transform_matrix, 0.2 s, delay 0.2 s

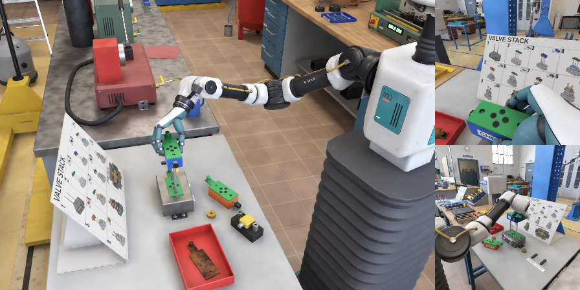R 548 -377 1015, 15 61 -78, 99 -14 7, 39, tips 16 20 124, 22 75 125, 5 73 125, -12 72 121, -27 70 109. Base. Camera 906 539 1725, -41 -71 -58, -88 48 2
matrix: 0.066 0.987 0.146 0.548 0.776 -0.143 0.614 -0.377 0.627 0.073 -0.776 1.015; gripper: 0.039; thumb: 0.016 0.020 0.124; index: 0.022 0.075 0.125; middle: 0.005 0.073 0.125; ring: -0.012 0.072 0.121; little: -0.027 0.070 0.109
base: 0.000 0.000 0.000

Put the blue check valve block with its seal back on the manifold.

matrix: 0.065 0.987 0.147 0.547 0.776 -0.143 0.615 -0.376 0.628 0.074 -0.775 1.010; gripper: 0.024; thumb: 0.021 0.072 0.099; index: 0.021 0.045 0.115; middle: 0.005 0.057 0.119; ring: -0.012 0.065 0.120; little: -0.027 0.069 0.109
